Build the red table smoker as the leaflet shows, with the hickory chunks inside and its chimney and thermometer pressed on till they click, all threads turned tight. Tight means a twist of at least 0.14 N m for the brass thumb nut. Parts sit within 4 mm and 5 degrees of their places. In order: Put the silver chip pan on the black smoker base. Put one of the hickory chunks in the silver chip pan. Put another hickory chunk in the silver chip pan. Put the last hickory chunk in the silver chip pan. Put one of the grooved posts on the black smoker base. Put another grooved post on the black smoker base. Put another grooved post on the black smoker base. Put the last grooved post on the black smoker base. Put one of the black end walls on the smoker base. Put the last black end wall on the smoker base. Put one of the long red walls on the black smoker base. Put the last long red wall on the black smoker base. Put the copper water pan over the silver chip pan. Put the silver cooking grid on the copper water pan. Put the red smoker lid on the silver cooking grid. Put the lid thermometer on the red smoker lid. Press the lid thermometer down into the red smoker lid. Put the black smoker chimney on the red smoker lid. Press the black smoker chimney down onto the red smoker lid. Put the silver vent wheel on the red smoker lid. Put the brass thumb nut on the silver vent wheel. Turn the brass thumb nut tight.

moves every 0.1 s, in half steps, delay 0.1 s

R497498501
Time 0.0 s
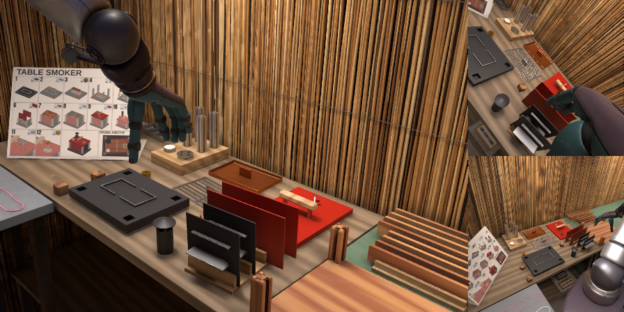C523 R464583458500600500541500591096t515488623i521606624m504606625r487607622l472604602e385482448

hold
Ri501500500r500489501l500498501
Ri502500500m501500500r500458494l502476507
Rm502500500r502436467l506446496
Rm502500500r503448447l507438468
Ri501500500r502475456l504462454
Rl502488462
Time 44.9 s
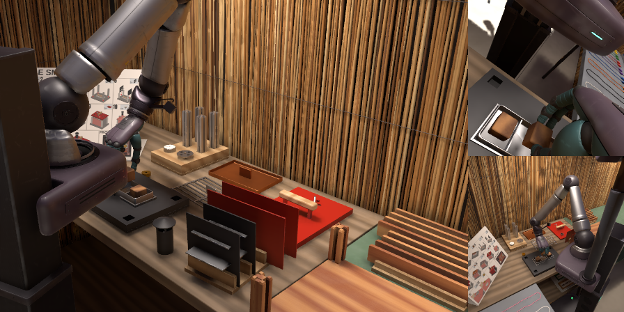C523 R431637552500600500430500429027t515524624i524566626m506567625r490542556l478542551e469517524

R498504499500502500500
R498512499500504500500
R499522497
R501532498500504500500
R501538498
R501540498
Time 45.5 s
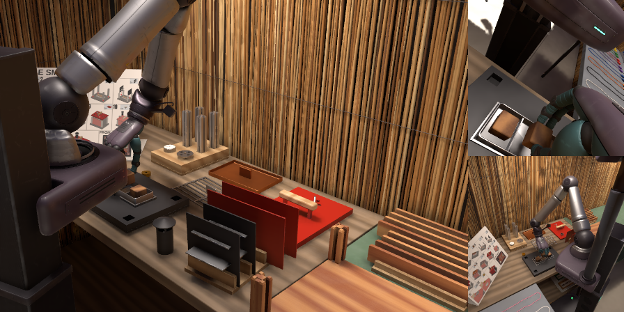C523 R431640552500600500428500430027t515524624i524566626m506567625r490542556l478542551e470519526

R499528497
hold
hold
hold
hold
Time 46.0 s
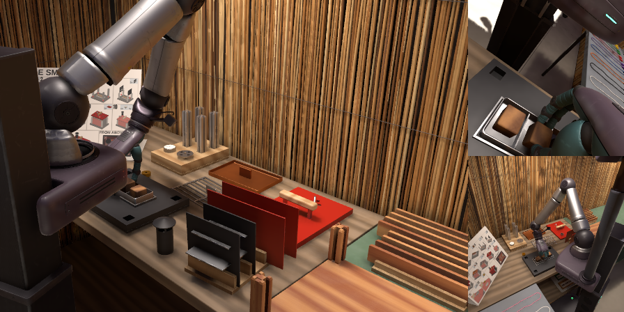C523 R431645552500600500428500431027t515524624i524566626m506567625r490542556l478542551e472523528

Rt501507499i500496499m500497499
Rt500501500i500499500m500499500
Rt500498500i500502500m500502500
Rt500496500i500505500m500505500
Rt500493500i500510500m500508500r500499502l500499501
Rt500495500i500508500r500497503l501497503
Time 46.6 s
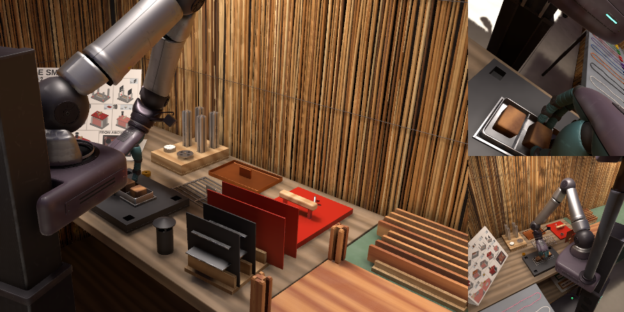C523 R431645552500600500428500431032t515522625i524569626m506569625r490542556l478542551e472523528

Rt500498500i500504500r500499506l500498505
Rm500501500r500499504
Rr500500503l500500502
Rr500500502l501500502
Rr500500502
R501496498r500500502
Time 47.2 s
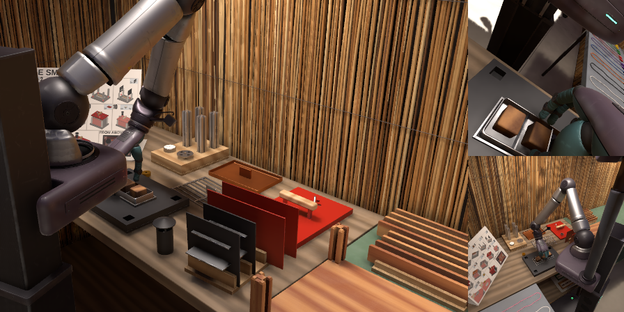C523 R431645552500600500428500431043t515518625i524576626m506576625r490540563l479539557e472523528

R501486498r500500502l500500502
R499468497r500500502
R501446503500506500500l500500502
R504428512500516500500
R511420531500530500500
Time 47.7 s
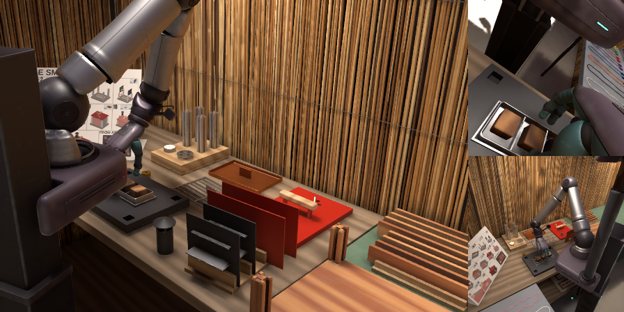C523 R431640553500600500427500432043t515518625i524576626m506576625r490540566l479539559e470520526

R519422553500540500500
R527430572500546500500
R530440584500550500500
R533448592500550500500
R535456597500552500500
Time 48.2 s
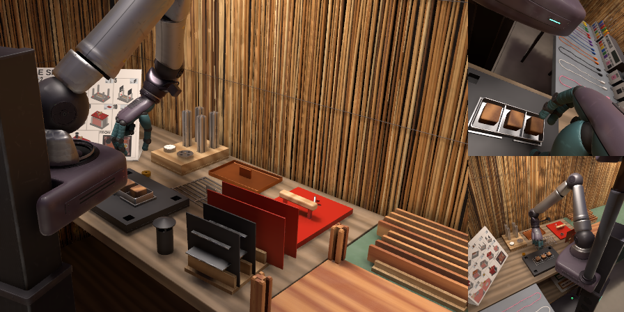C523 R436626565501600499410500456043t515518625i524576626m506576625r490540566l479539559e468513519

R535462599502550501500
R537466600502550501500
R536470602502550501500
R538474602500552500500
R538478602500550500500
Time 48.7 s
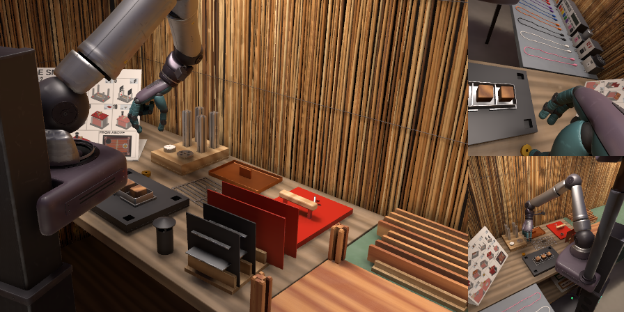C523 R444618585500600499401500489043t515518625i524576626m506576625r490540566l479539559e468515521

R538478602501550498500
R538480602503550499500
R537482604503552499500
R537484604502552501500
R537488604502550501500
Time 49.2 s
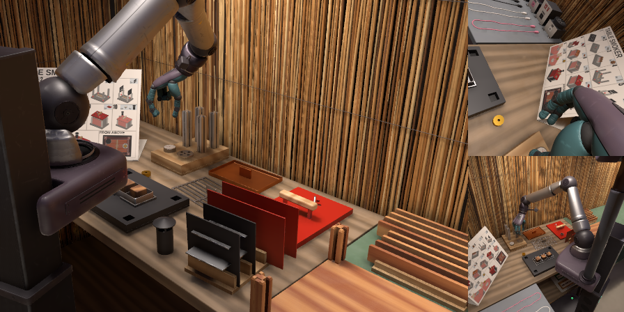C523 R452615606500600499403500525043t515518625i524576626m506576625r490540566l479539559e469519527

R537488604502550501500
R537492604501550498500
R537494600501548498500
R533498594503546499500
R528502579503538499500
